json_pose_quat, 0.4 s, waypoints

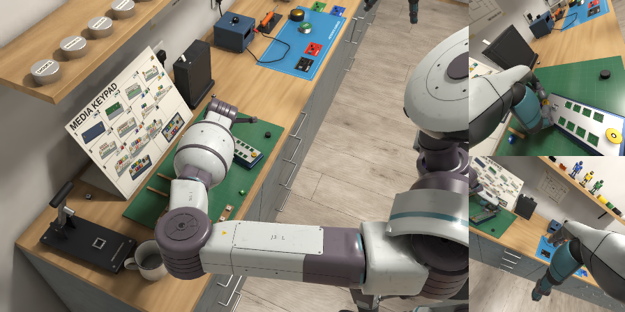R 327 -561 405, 0 0 -100, 100 -9 0, 119, tips 21 -14 152, 30 130 154, 6 130 155. L 711 -163 40, 0 0 -100, -60 80 0, 6, tips 24 -39 133, 26 -77 136, 9 -54 92. Camera 262 696 1097, 27 -58 -77, -90 -43 1
{"right": {"position": [0.327, -0.561, 0.405], "rotation": [0.000, 0.739, 0.674, 0.001], "gripper": 0.119, "thumb": [0.021, -0.014, 0.152], "index": [0.030, 0.130, 0.154], "middle": [0.006, 0.130, 0.155]}, "left": {"position": [0.711, -0.163, 0.040], "rotation": [0.001, 0.314, -0.950, 0.000], "gripper": 0.006, "thumb": [0.024, -0.039, 0.133], "index": [0.026, -0.077, 0.136], "middle": [0.009, -0.054, 0.092]}}

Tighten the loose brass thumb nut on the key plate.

{"left": {"rotation": [0.001, 0.293, -0.956, 0.000], "gripper": 0.002, "thumb": [0.024, -0.041, 0.133], "index": [0.027, -0.072, 0.136]}}
